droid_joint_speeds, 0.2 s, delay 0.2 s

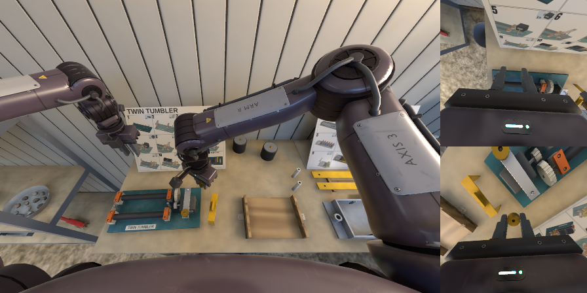R joints 108 -2 -112 99 -65 14 -136, 381 69 112, 0 -1 -100, 55 83 0, 25. L joints 124 58 -128 100 -79 15 -50, 480 342 176, 0 0 -100, 4 -100 0, 30. Torso joints 770. Base. Head 0 50. Camera 133 3 627, 64 0 -77, 0 -100 0

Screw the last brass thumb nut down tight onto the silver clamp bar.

[0.10, -0.29, 0.00, -0.24, 0.03, 0.19, -0.52, 1.00, 0.00, -0.01, 0.00, 0.00, 0.00, 0.00, 0.00, 0.72, 0.000, 0.000, 0.000, 0.00, 0.00, 0.00]
